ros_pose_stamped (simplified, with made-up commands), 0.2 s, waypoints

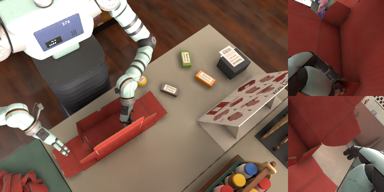R 415 -229 137, 9 9 -99, 95 29 12, 81, tips 13 -31 89, 17 110 90, 3 111 90. L 480 75 44, 36 15 -92, -57 82 -8, 0, tips 11 -33 104, 18 -42 105, 5 -43 104. Base. Camera 830 -90 1123, -36 25 -90, 55 83 1
right_pose: {position: {x: 0.4153, y: -0.2294, z: 0.1367}, orientation: {x: 0.591, y: 0.804, z: 0.065, w: 0.010}}
right_gripper: {position: 0.0806}
right_thumb: {thumb_x: 0.0131, thumb_y: -0.0315, thumb_z: 0.0889}
right_index: {index_x: 0.0174, index_y: 0.1100, index_z: 0.0895}
right_middle: {middle_x: 0.0029, middle_y: 0.1108, middle_z: 0.0904}
left_pose: {position: {x: 0.4801, y: 0.0747, z: 0.0442}, orientation: {x: -0.300, y: 0.933, z: 0.018, w: 0.199}}
left_gripper: {position: 0.0000}
left_thumb: {thumb_x: 0.0106, thumb_y: -0.0335, thumb_z: 0.1036}
left_index: {index_x: 0.0179, index_y: -0.0417, index_z: 0.1054}
left_middle: {middle_x: 0.0054, middle_y: -0.0429, middle_z: 0.1036}
base: {forward: 0.0000, left: 0.0000, turn_left: 0.000}

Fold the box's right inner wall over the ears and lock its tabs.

right_pose: {position: {x: 0.4085, y: -0.2619, z: 0.1159}, orientation: {x: 0.608, y: 0.788, z: 0.088, w: -0.044}}
right_thumb: {thumb_x: 0.0131, thumb_y: -0.0317, thumb_z: 0.0887}
right_middle: {middle_x: 0.0030, middle_y: 0.1109, middle_z: 0.0904}
left_pose: {position: {x: 0.4813, y: 0.0758, z: 0.0359}, orientation: {x: -0.300, y: 0.934, z: 0.021, w: 0.194}}
left_thumb: {thumb_x: 0.0189, thumb_y: -0.0703, thumb_z: 0.0797}
left_index: {index_x: 0.0139, index_y: -0.0136, index_z: 0.0874}
left_middle: {middle_x: 0.0041, middle_y: -0.0320, middle_z: 0.0979}
